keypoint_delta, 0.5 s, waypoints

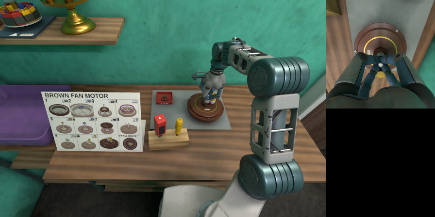R 239 600 571, 0 100 0, 66 0 75, 6, tips 0 -12 155, 13 0 156, 0 12 156, -12 0 155. Base. Head 9 51. Camera 1555, 0 78 63, 100 0 0

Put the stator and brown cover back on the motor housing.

R500506499504501504496501495t500520487i469500478m500469478r530500478 B500500500 E499500
